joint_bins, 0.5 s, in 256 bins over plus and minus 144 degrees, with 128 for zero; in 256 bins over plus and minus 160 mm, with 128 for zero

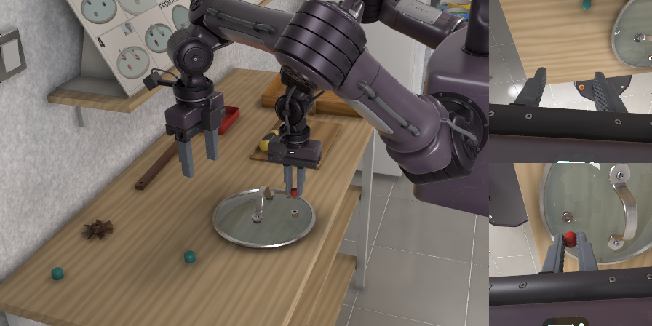R joints 109 9 -110 102 -70 15 84, 414 18 92, 0 -1 -100, 99 14 0, 15. L joints 154 39 -144 100 -79 43 127, 472 296 291, 0 -1 -100, -8 -100 1, 60. Torso joints 674. Base. Camera -89 1085 830, 44 -75 -49, -87 -49 -4

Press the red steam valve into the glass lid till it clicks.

128 126 129 127 128 128 129 1 128 128 128 128 128 128 128 140 128 128 128 128
